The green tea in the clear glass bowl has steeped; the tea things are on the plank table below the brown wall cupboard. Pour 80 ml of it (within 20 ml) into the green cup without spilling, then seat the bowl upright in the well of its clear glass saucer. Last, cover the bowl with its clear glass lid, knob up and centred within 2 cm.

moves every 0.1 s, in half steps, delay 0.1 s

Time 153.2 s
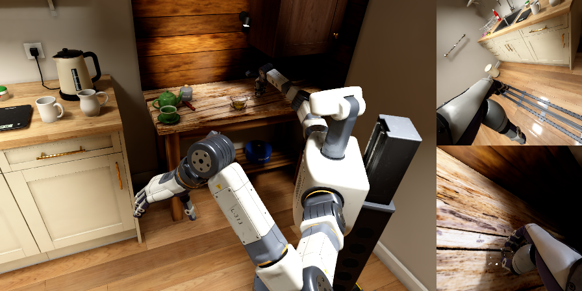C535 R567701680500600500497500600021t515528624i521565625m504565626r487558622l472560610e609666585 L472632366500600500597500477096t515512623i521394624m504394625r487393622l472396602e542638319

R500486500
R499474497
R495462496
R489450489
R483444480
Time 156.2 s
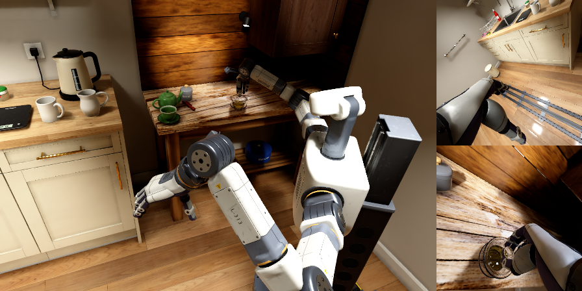C535 R534684643500600500496500600021t515528624i521565625m504565626r487558622l472560610e606665585 L472632366500600500597500477096t515512623i521394624m504394625r487393622l472396602e542638319

R498506499
hold
hold
R500500500
hold
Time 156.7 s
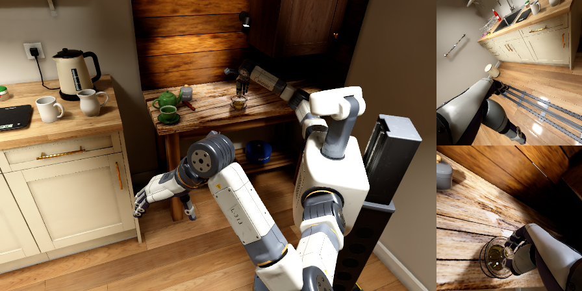C535 R534685643500600500496500600021t515528624i521565625m504565626r487558622l472560610e606665585 L472632366500600500597500477096t515512623i521394624m504394625r487393622l472396602e542638319

hold
Rt500504499i500497499m500498499
Rt500499500i500499500m500499500
Rt500498500i500502500m500502500r500502500l500502500
Rt500496500i500505500m500505500r500505500l500505500
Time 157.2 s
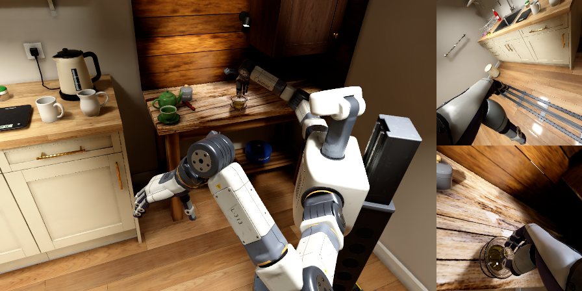C535 R534685643500600500496500600023t515527625i521565626m504565626r487558622l472560610e606665585 L472632366500600500597500477096t515512623i521394624m504394625r487393622l472396602e542638319

Rt500490500i500511500m500512500r500516500l500514500
Rt500489500i500511500m500512500l500514500
Rt500492500m500508500l500512500
Rt500497500i500503500r500507500l501508499
hold
